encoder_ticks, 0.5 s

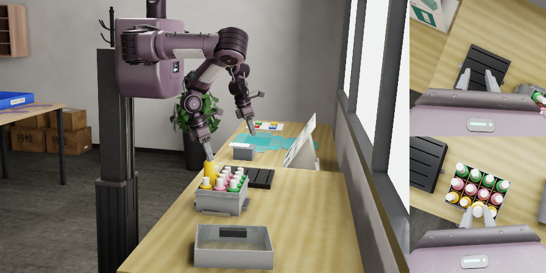R joints 94 6 -124 134 -64 -39 6, 266 -21 190, 31 15 -94, 44 -90 0, 23. L joints 98 93 -123 130 -57 -31 -42, 368 364 208, 32 10 -94, 33 -95 1, 35. Torso joints 930. Base. Camera 621 -1544 624, -23 95 -23, 97 24 2
3116,2121,642,3569,1316,1601,2118,23,3164,3101,654,3525,1401,1695,1572,35,930,0,0,2048

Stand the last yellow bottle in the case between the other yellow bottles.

3023,2113,541,3465,1452,1517,1983,18,3164,3101,654,3526,1402,1694,1572,35,930,0,0,2048
